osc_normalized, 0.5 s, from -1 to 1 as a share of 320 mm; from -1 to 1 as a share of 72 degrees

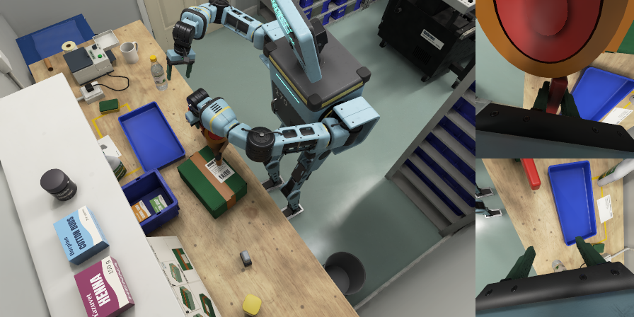R 432 -363 279, 34 9 -94, 94 0 34, 80. L 436 -149 178, 1 -17 -99, 100 10 -1, 22. Base. Camera 669 692 1398, -21 -44 -87, -88 47 -2

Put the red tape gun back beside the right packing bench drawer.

[0.000, 0.000, 0.000, 0.000, 0.000, 0.000, -0.45, 0.000, 0.000, 0.000, 0.000, 0.000, 0.000, 1.00, 0.010, -0.110, 0.000]
